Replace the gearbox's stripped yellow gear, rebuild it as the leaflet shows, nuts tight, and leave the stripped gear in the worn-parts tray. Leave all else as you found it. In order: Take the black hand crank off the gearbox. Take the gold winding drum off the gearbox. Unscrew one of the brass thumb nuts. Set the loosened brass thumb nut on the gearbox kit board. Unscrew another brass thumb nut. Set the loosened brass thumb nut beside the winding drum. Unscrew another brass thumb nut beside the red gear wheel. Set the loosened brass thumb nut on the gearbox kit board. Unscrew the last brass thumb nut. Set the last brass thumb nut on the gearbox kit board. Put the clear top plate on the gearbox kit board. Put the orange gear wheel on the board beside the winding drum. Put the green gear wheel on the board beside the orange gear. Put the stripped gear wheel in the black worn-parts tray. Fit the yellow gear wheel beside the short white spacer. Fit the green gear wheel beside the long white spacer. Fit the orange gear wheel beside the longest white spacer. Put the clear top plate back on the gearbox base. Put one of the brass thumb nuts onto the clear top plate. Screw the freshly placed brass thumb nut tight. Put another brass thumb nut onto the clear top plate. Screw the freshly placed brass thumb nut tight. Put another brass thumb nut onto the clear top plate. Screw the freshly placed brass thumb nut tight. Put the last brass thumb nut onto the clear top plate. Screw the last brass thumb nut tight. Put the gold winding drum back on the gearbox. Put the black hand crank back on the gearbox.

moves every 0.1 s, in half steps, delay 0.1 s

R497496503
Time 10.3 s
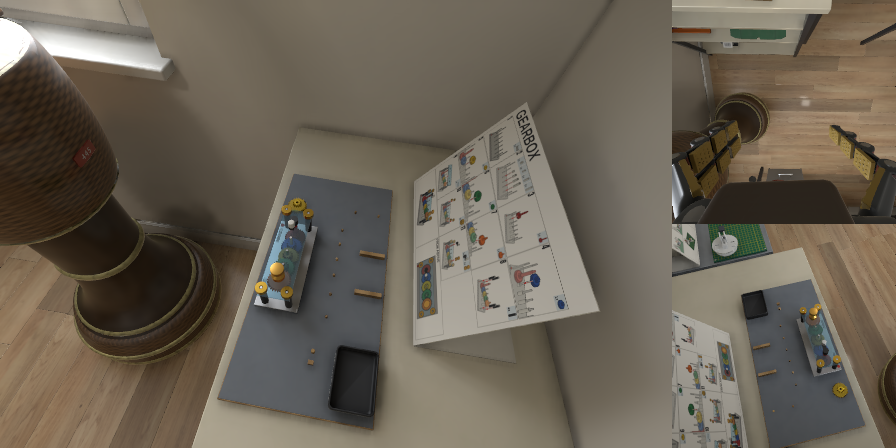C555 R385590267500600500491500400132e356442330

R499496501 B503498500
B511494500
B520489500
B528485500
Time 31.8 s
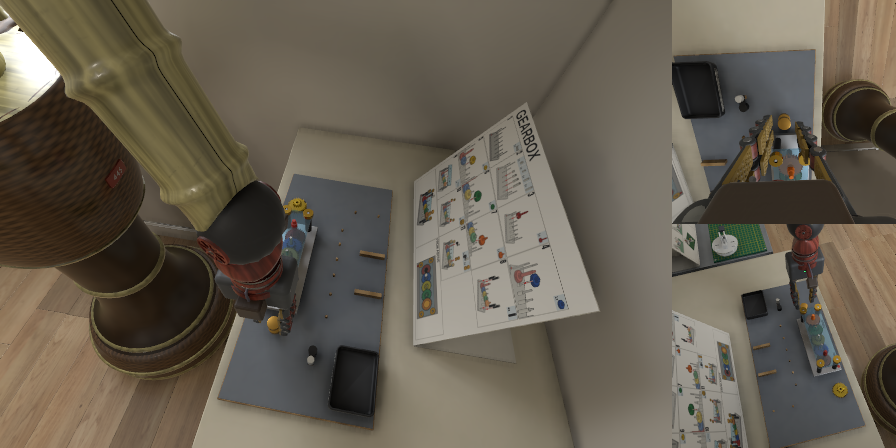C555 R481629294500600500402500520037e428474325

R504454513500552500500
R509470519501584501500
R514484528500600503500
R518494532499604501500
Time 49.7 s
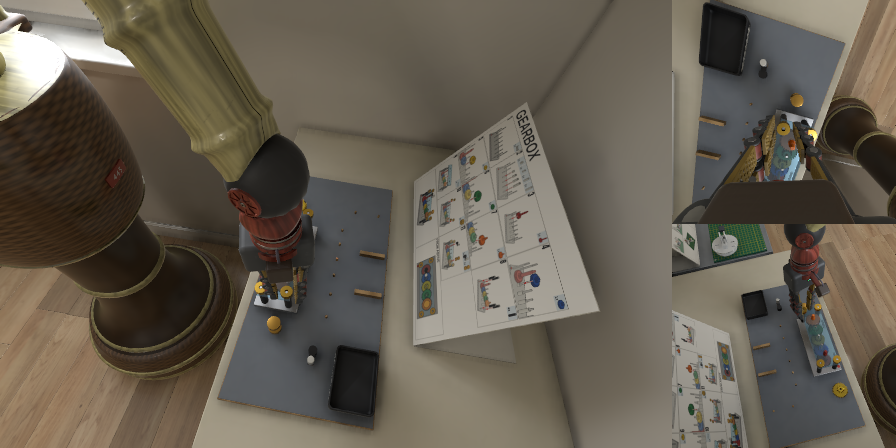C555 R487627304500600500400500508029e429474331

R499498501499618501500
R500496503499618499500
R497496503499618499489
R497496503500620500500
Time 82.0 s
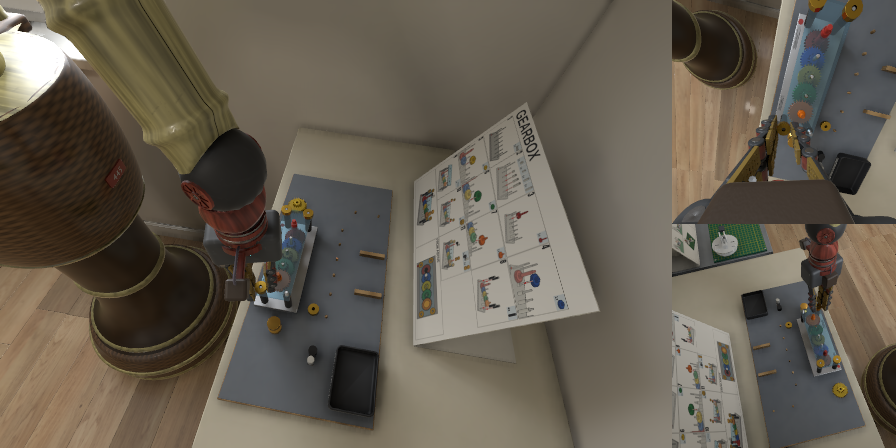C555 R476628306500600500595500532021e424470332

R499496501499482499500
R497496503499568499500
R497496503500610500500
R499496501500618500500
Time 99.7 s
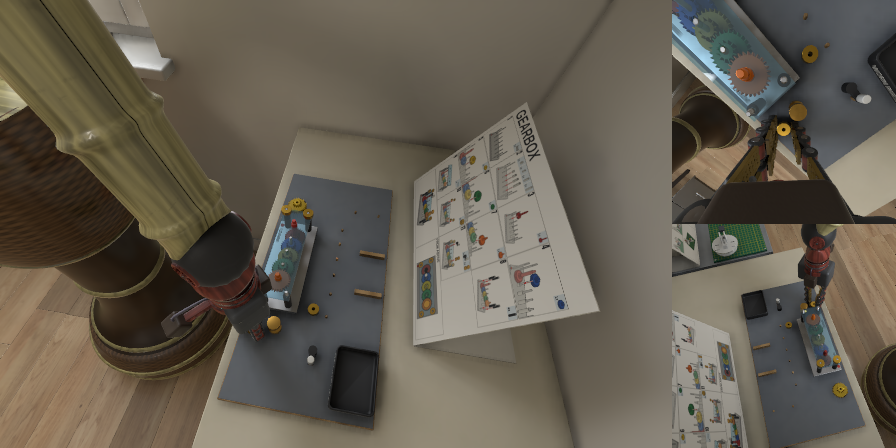C555 R472644293500600500564500423027e427484321

hold
hold
hold
R498486504
R500472503
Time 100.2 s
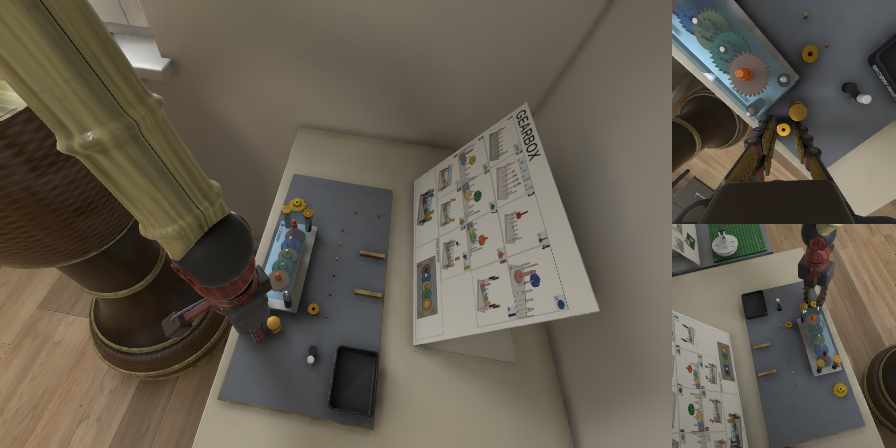C555 R472644293500600500564500423028e427483321

R499452501
R499438501
R499430501
R498430504501502501500
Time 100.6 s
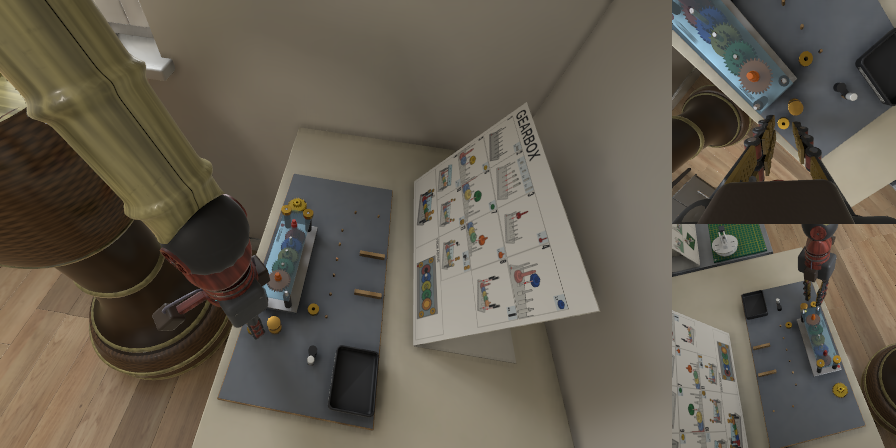C555 R472633293500600500564499423028e423474324

R501440510501514501500
R503456519500528500500
R505476539500546500500
R510490559500562500500
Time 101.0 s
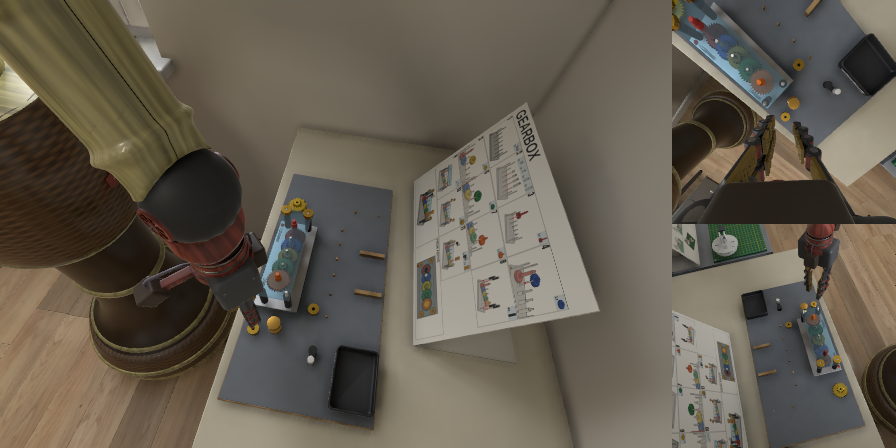C555 R473622296500600500551500414028e420467328

R515496583500570503500
R519496602501572501500
R522496617500574500500
R522496623500574500500
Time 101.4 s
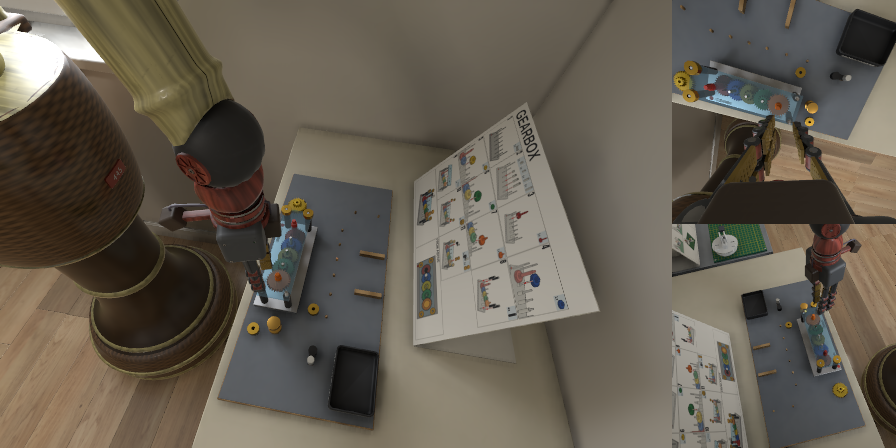C555 R477622314500600500501500400028e423465340

R520496621500572500500
R521496610501572499500
R518498592501574499500
R513498572501570499500
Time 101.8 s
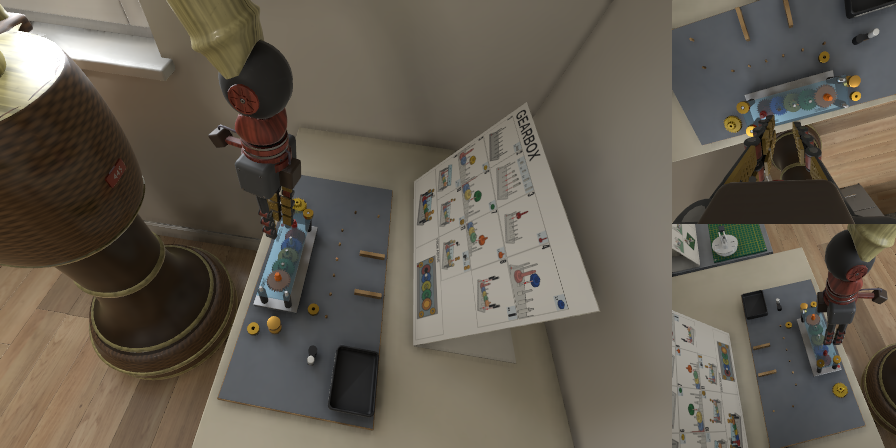C555 R481622340500600499448499414028e426464354

R507498547503556500500
R503498527503542500500
R499498511501522499500
hold
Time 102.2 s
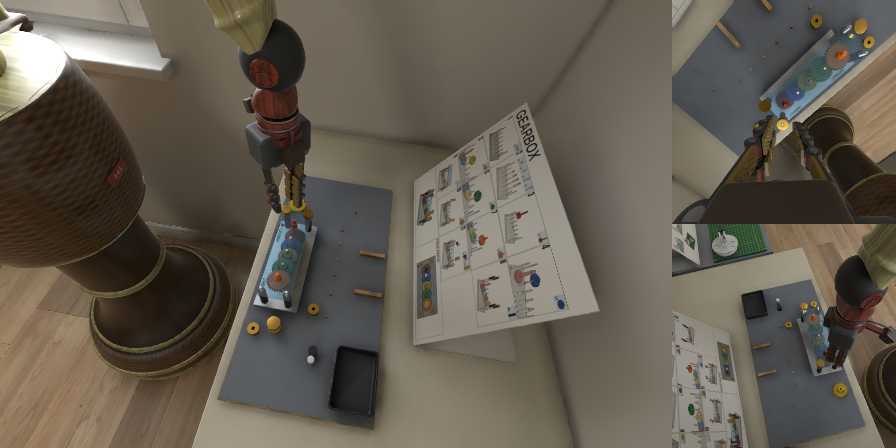C555 R483622349500600499420499440028e427464358

hold
hold
hold
hold
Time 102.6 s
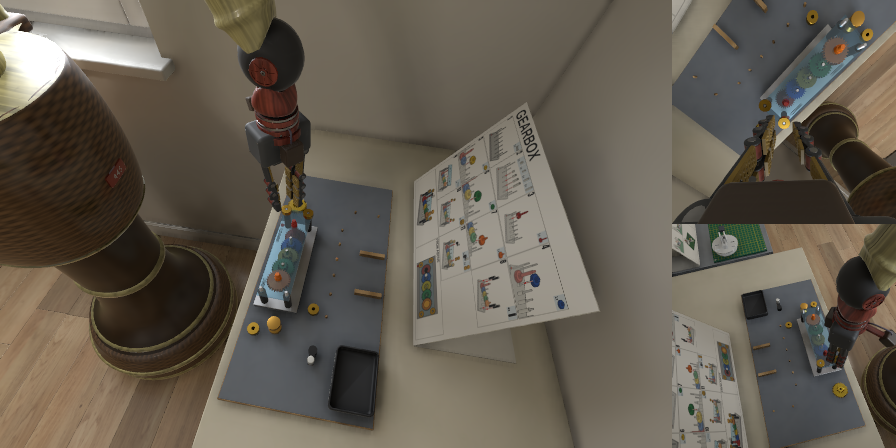C555 R483622350500600500420500440028e427464358

R499498496
hold
R497496497
hold
hold
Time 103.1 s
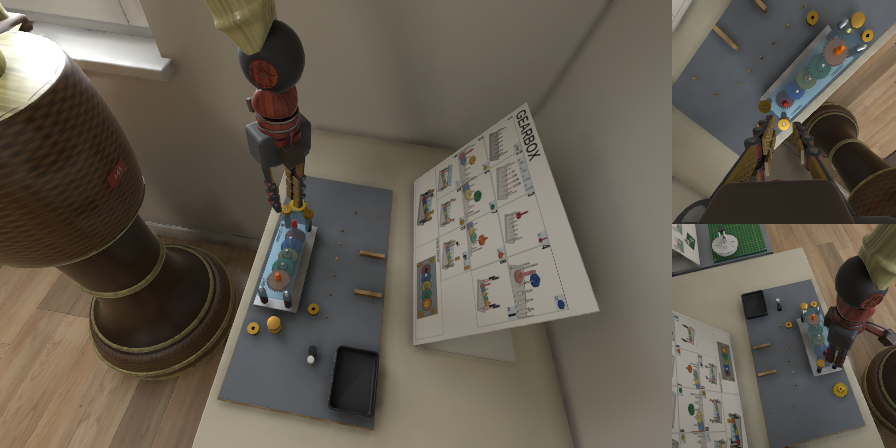C555 R483622349500600500420500440028e427464358

hold
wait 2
R499502499
R497510500500502500500
R497518500
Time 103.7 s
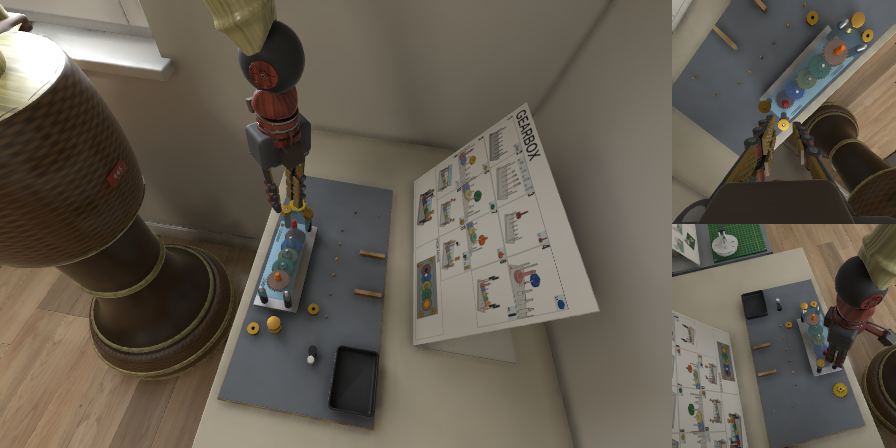C555 R483623349500600500419500441028e428465357

R500522500
R500518500
R497512500500500500486
R496504498
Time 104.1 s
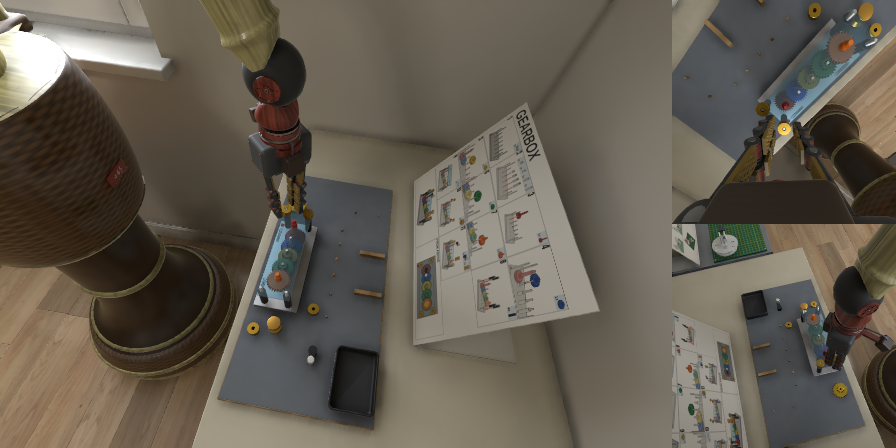C555 R484628349500600500419499441028e430468357

hold
hold
hold
hold
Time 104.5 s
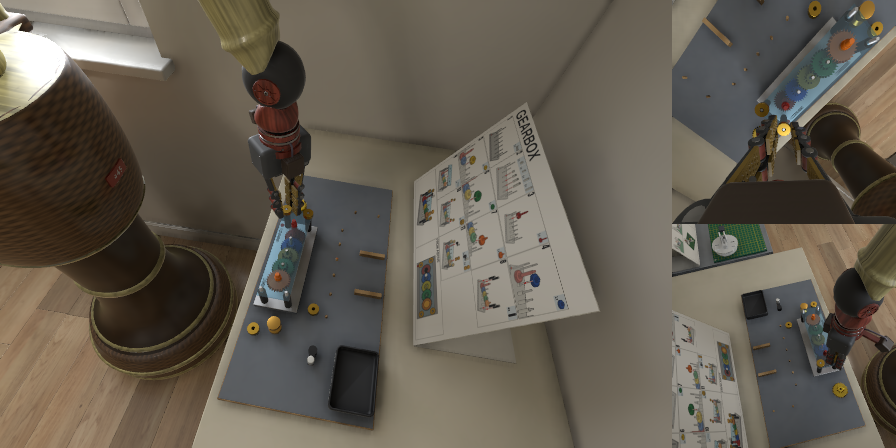C555 R483628349500600500419500441021e430469357

hold
R499496499500500500493
hold
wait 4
R499496499501450499500
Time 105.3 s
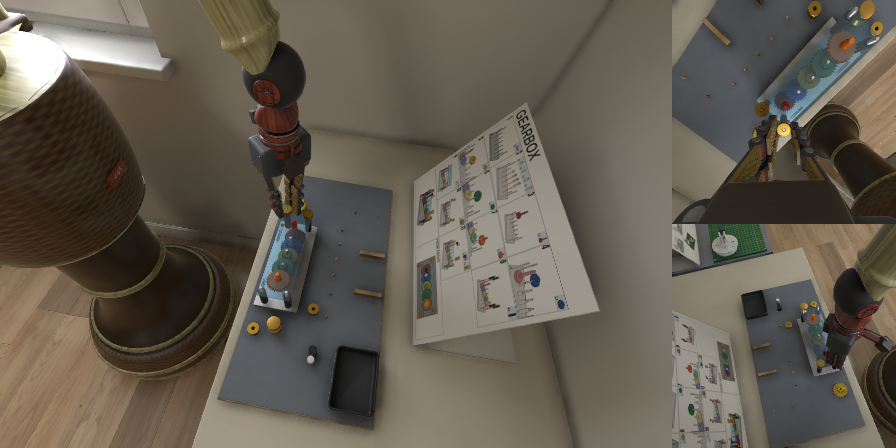C555 R483628349500600500419499441020e430469357

R499496499501400499500
R499496499501382499500
R499496499500382500507
R499496499500382500500
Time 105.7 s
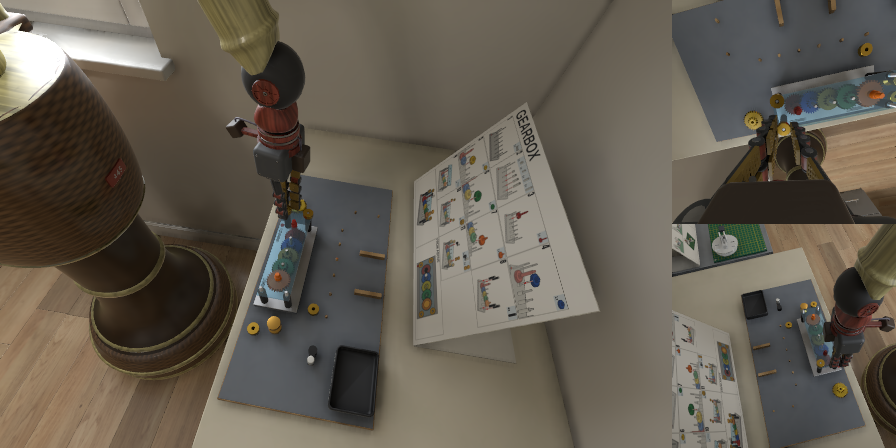C555 R483628349500600500488500401020e430469357

R499496499500382500500
R499496499500382500500
R499496499503382500500
R499496499503382500500
